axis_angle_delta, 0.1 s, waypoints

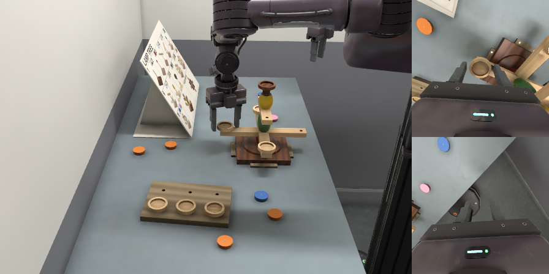R 215 -430 172, 0 0 -100, -42 -91 0, 43. L 442 21 91, -1 1 -100, -82 -57 0, 63. Base. Camera 166 1192 764, 24 -83 -51, -96 -28 1

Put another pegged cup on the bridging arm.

right position: 0.1 0.0 0.0; rotation: -0.45 -0.61 0.65 0.4
left position: 0.0 0.2 1.6; rotation: 0.11 0.99 0.02 0.5
base: 0.0 0.0 0.0
